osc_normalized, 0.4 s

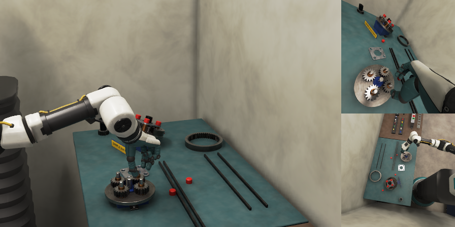R 462 -385 956, 2 2 -100, 73 68 2, 38, tips 15 20 124, 23 74 125, 6 73 125, -10 40 66, -22 39 59. Base. Camera 229 -1438 1491, 28 90 -33, 95 -30 -1

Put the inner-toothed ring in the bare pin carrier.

[-0.054, -0.151, 0.020, -0.022, 0.015, -0.194, 0.93, 0.007, 0.076, -0.021, -0.003, -0.045, -0.012, 0.000, -0.046, -0.015, 0.000, 0.000, 0.000, 0.002, 0.000, -0.006, 0.000, 0.000, 0.000]
